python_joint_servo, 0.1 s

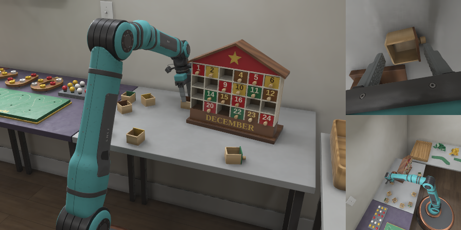R joints -7 17 94 -12 69 93, 812 50 54, 2 -19 -98, 99 14 0, 70. Base. Camera -515 -685 671, 77 47 -43, 52 -85 1
arm.servo_j([-0.123, 0.303, 1.638, -0.209, 1.205, 1.630])
arm.gripper.move(0.070)
base.move(0.000, 0.000, 0.000)

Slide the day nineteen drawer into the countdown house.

arm.servo_j([-0.121, 0.309, 1.655, -0.211, 1.181, 1.634])
